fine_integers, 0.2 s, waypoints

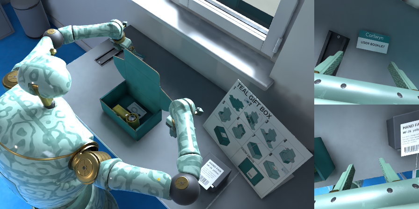R 466 -318 182, -1 -1 -100, 1 -100 1, 60. L 706 295 80, 30 5 -95, 18 -98 1, 110. Base. Camera -2 -669 1261, 40 41 -82, 71 -70 0
46594,-31837,18183,31323,137,-104,5960,70570,29517,8014,-30745,-2811,-4722,10974,0,0,0

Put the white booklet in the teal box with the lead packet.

46570,-31842,18181,31335,137,-118,5960,73966,28587,5082,-30622,-2895,-5116,11000,12,-10,0
